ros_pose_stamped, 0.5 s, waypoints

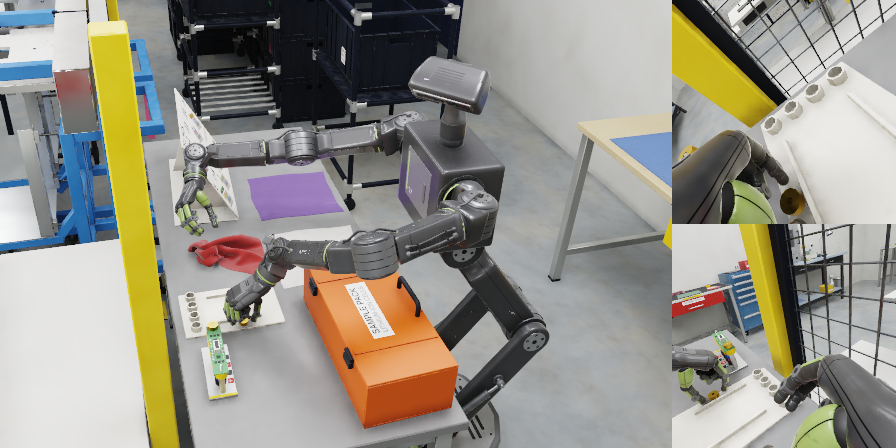R 637 -137 142, -39 64 -66, 79 60 12, 40, tips 15 19 125, 24 74 125, 7 74 125, -10 40 66, -22 39 59. L 583 120 26, 0 0 -100, -100 -3 0, 22, tips 16 -21 124, 15 -72 125, 7 -43 74, -10 -40 66, -21 -39 59. Base. Camera 758 1541 1257, -23 -80 -55, -97 25 3
right_pose: {position: {x: 0.6371, y: -0.1367, z: 0.1422}, orientation: {x: -0.383, y: -0.828, z: -0.228, w: 0.340}}
right_gripper: {position: 0.0398}
right_thumb: {thumb_x: 0.0148, thumb_y: 0.0192, thumb_z: 0.1247}
right_index: {index_x: 0.0237, index_y: 0.0739, index_z: 0.1253}
right_middle: {middle_x: 0.0065, middle_y: 0.0742, middle_z: 0.1252}
right_ring: {ring_x: -0.0096, ring_y: 0.0403, ring_z: 0.0657}
right_little: {little_x: -0.0215, little_y: 0.0385, little_z: 0.0593}
left_pose: {position: {x: 0.5829, y: 0.1204, z: 0.0257}, orientation: {x: 0.717, y: -0.697, z: 0.000, w: 0.002}}
left_gripper: {position: 0.0219}
left_thumb: {thumb_x: 0.0156, thumb_y: -0.0207, thumb_z: 0.1241}
left_index: {index_x: 0.0153, index_y: -0.0718, index_z: 0.1249}
left_middle: {middle_x: 0.0067, middle_y: -0.0433, middle_z: 0.0743}
left_ring: {ring_x: -0.0098, ring_y: -0.0400, ring_z: 0.0660}
left_little: {little_x: -0.0211, little_y: -0.0394, little_z: 0.0592}
base: {forward: 0.0000, left: 0.0000, turn_left: 0.000}

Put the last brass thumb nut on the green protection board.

right_pose: {position: {x: 0.6371, y: -0.1365, z: 0.1422}, orientation: {x: -0.383, y: -0.828, z: -0.228, w: 0.340}}
right_gripper: {position: 0.0403}
right_thumb: {thumb_x: 0.0149, thumb_y: 0.0193, thumb_z: 0.1247}
right_middle: {middle_x: 0.0066, middle_y: 0.0744, middle_z: 0.1256}
right_ring: {ring_x: -0.0097, ring_y: 0.0403, ring_z: 0.0654}
right_little: {little_x: -0.0212, little_y: 0.0388, little_z: 0.0586}
left_pose: {position: {x: 0.5825, y: 0.1205, z: 0.0217}, orientation: {x: 0.717, y: -0.697, z: 0.001, w: 0.004}}
left_gripper: {position: 0.0220}
left_thumb: {thumb_x: 0.0153, thumb_y: -0.0201, thumb_z: 0.1241}
left_index: {index_x: 0.0152, index_y: -0.0716, index_z: 0.1249}
left_middle: {middle_x: 0.0066, middle_y: -0.0434, middle_z: 0.0745}
left_ring: {ring_x: -0.0099, ring_y: -0.0400, ring_z: 0.0657}
left_little: {little_x: -0.0216, little_y: -0.0394, little_z: 0.0587}
base: {forward: 0.0002, left: 0.0002, turn_left: 0.000}
